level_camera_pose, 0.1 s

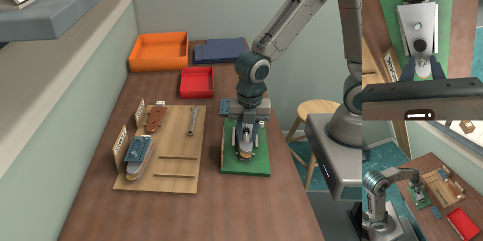R 157 553 684, -1 100 0, 99 1 -17, 31. Base. Camera 617, -4 58 82, 100 7 0
R539638421499600500599501483031 B500500500

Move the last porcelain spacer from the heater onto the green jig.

R539638421499600500599501483012
